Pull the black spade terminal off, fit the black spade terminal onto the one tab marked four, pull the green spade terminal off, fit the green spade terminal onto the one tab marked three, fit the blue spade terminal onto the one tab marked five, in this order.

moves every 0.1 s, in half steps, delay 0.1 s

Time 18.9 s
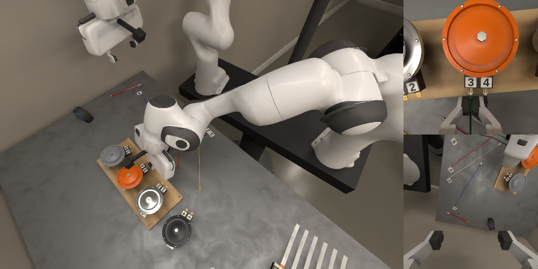C558 R436597388503600493451495413080e517543479 L451666320471593477438500579004e577580329

L502500502498496498500
hold
R500500500 L500500500500500500500
hold
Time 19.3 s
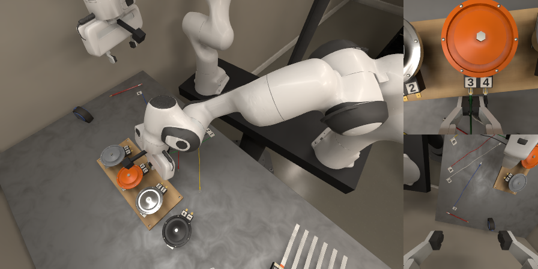C558 R436598388503600493451496413080e517543479 L451666320471593476438500579004e577580329

hold
L500502500500500500510
L500502500500500500505
hold
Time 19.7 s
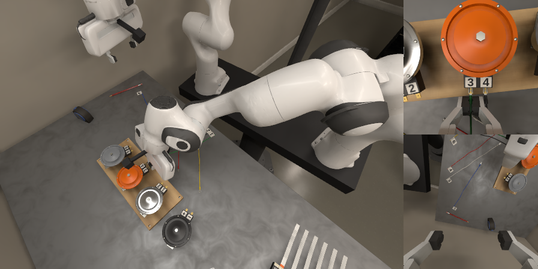C558 R436598388503600493451496413080e517543479 L451666320470593477439500579004e577580329

hold
hold
hold
L500498500
hold
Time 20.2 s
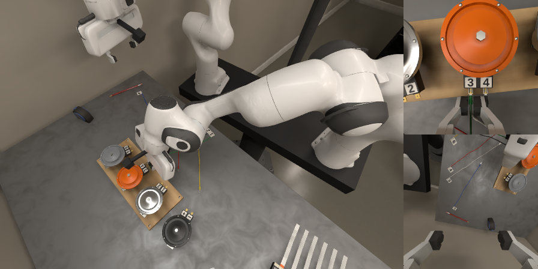C558 R436598388503600493451496413080e517543479 L451666320470593477439500579008e577580329

hold
hold
R507526489498502498460 L498492498
R517556478496506496460 L498482496
R524584466495510493460 L499470494498498502500
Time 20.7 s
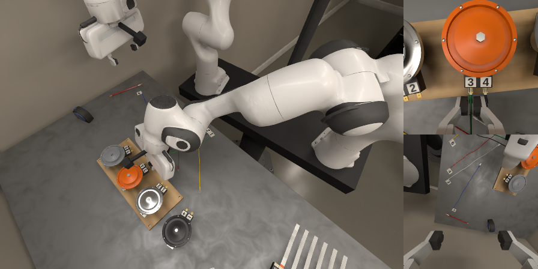C558 R437601386504600492450495414080e517543478 L451665320470593477439500579008e577580329

R529600459489514489500 L505462491496494504500
R531610455485518486460 L520456486491490509500
R531612457484522484470 L538454480486484515500
R531612457482526482500 L557452476484482516500
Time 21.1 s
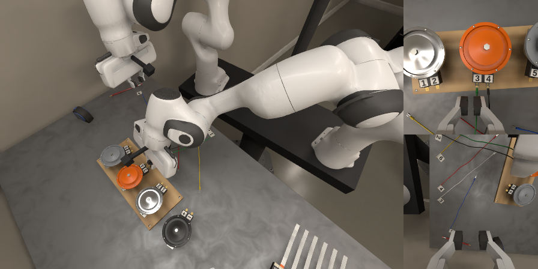C558 R443624377512598484439494421013e514542474 L454657317467590470434501575008e581575330

R529614457480528480500 L570454472484484514500
R529614457478530477500 L580458469489488511500
R529610459476532477500 L582462471491490507500
R524602464478530477500 L582464471493492505500
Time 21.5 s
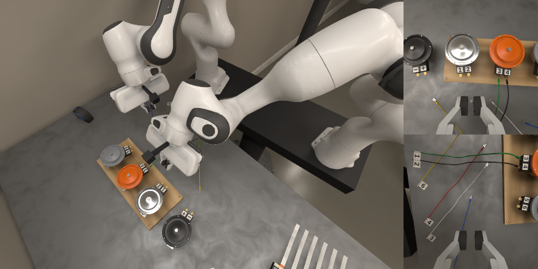C558 R450648367522591466423495437012e505540464 L470646311461582458426500567008e593560334

R519590472482528482500 L584466473496494504500
R514570479487522487500 L582468473496496502500
R510550487491514491500 L573474476498496500500
R505532491493508493500 L559480480
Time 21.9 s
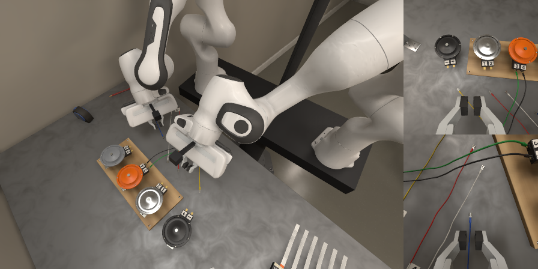C558 R453666362525584451412499453012e496542448 L488639305460579453423499564008e609549337

R505524494 L542484485
R502512498 L521492492
hold
R500500500 L500502500
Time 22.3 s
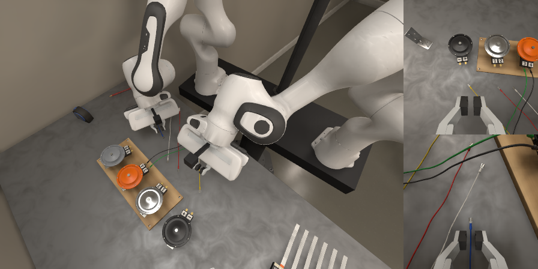C558 R454670361526582449411500455012e493543442 L495636303460579453423499563008e617545339

hold
R500502498
R503508492 L500500500
R508518487
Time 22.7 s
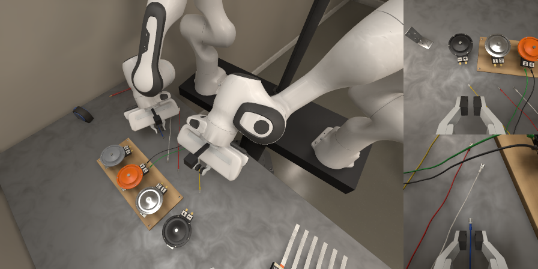C558 R454670360526582449411500455012e493543442 L495636303461579453423500563008e617546339

R507522489
R502522496
R500518498
R500514498 L500500500
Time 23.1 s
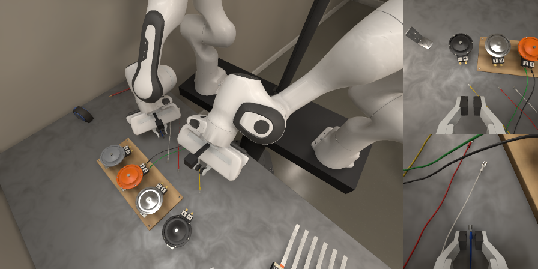C558 R455675359526582449411500455012e492545437 L495636303461579453423500563008e617546339

R500506500
hold
hold
hold
R500502500500498500488
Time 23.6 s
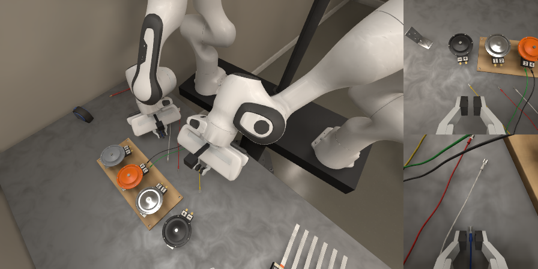C558 R455676359526582449411500455011e491545435 L495636303461579453423500563008e617546339

hold
hold
hold
hold
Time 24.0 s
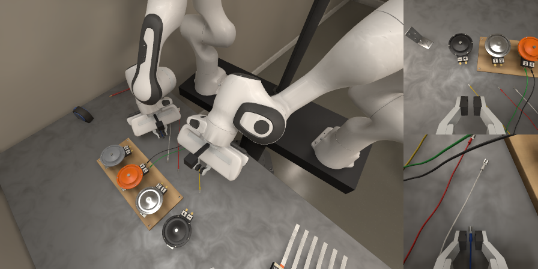C558 R456676359526582449411500454003e491545435 L495636303461579453423500563008e617546339

hold
hold
hold
R500486500500502500500
R498468498500506500500
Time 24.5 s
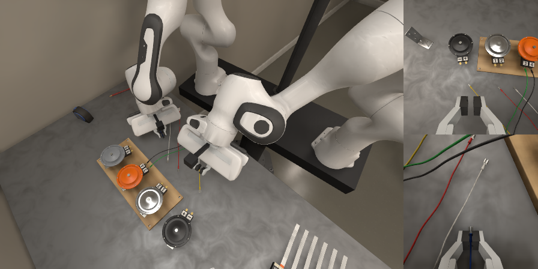C558 R455676359526582449411500454003e491545436 L495636303461579453423500563008e617546339

R495460493500520500500
R491464491500536500500 L500500500
R487470487500546500500
R484476482502548500500
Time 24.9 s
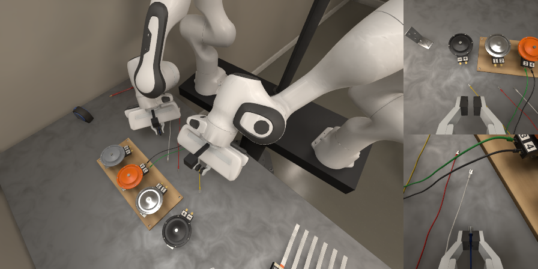C558 R454668357515582445404500474003e495543441 L495636303461579453423500563008e617546339

R478484479502550500500
R478488477500550500500
R477490475500550500500
R477492475502550500500
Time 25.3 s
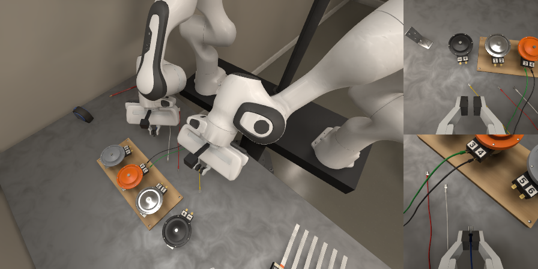C558 R449664353493582443401501513003e496544439 L495636303461579453423500563008e617546339

R477496475502550500500
R474500477502552500500
R474504477502550500500
R479506475502548500500
